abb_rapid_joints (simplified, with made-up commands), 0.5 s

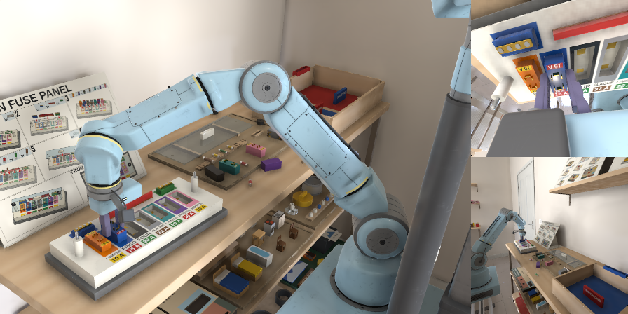R joints -26 39 26 80 -39 77 35, 500 380 72, -1 0 -100, -6 -100 0, 23. Torso joints 424. Base. Camera -158 892 677, 50 -73 -47, -81 -59 5
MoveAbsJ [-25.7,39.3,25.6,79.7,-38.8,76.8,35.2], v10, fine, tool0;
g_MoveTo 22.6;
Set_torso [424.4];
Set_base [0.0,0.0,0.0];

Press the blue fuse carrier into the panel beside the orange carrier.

MoveAbsJ [-25.8,40.5,25.2,80.9,-38.4,74.1,36.6], v30, fine, tool0;
g_MoveTo 0.0;
Set_torso [423.4];
Set_base [0.0,0.1,0.0];
